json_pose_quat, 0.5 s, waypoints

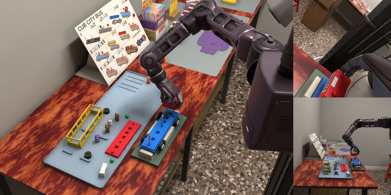R 332 -307 103, 0 1 -100, -91 42 0, 51, tips 12 6 105, 20 70 105, 5 70 105, -8 36 47, -18 35 43. Base. Camera 332 675 987, 7 -75 -66, -100 -10 0
{"arm": {"position": [0.332, -0.307, 0.103], "rotation": [0.002, -0.538, 0.843, 0.002], "gripper": 0.051, "thumb": [0.012, 0.006, 0.105], "index": [0.020, 0.070, 0.105], "middle": [0.005, 0.070, 0.105], "ring": [-0.008, 0.036, 0.047], "little": [-0.018, 0.035, 0.043]}, "base": [0.000, 0.000, 0.000]}

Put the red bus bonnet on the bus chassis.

{"arm": {"position": [0.329, -0.307, 0.080], "rotation": [-0.001, -0.559, 0.829, 0.000], "gripper": 0.036, "thumb": [0.013, 0.028, 0.102], "index": [0.019, 0.058, 0.104], "middle": [0.005, 0.058, 0.103], "ring": [-0.009, 0.036, 0.047], "little": [-0.017, 0.034, 0.043]}}
